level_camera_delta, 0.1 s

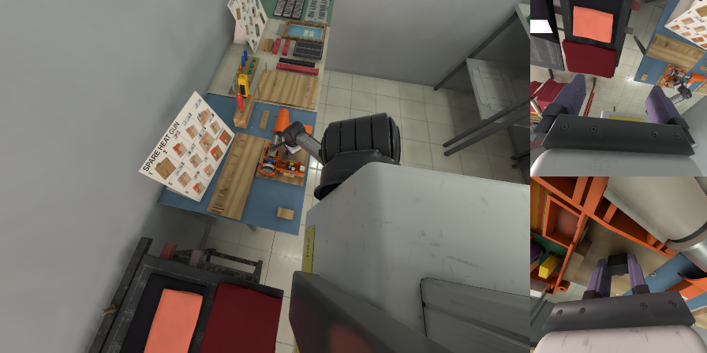R 126 821 460, 0 100 0, -53 0 85, 29. L -310 190 -121, 0 100 0, 17 0 98, 94. Base. Head -80 69. Camera 1711, 0 93 36, 100 0 0

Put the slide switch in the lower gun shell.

R497475497499494499471 L500500500 B500500500 E500500
